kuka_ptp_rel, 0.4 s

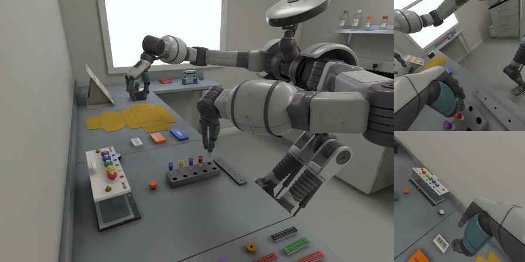R joints 117 44 -78 100 78 -67 22, 800 -101 244, 0 0 -100, 82 57 0, 21, tips 21 29 153, 22 87 155, 9 55 93. L joints 127 73 -107 126 116 -52 -48, 519 205 114, 0 -5 -100, -1 100 -5, 3, tips 21 -47 153, 34 -70 155, 9 -71 154. Torso joints 428. Base. Camera 704 1020 544, -15 -90 -40, -99 16 1

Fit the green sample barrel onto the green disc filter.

R: PTP_REL {A1 0.11, A2 -0.06, A3 0.05, A4 -0.12, A5 0.07, A6 -0.08, A7 -0.07}
R: GRIP(21.3)
L: PTP_REL {A1 2.97, A2 -1.72, A3 1.61, A4 -4.63, A5 2.63, A6 -2.98, A7 1.39}
L: GRIP(0.0)
SET_torso({t1 -1.1})
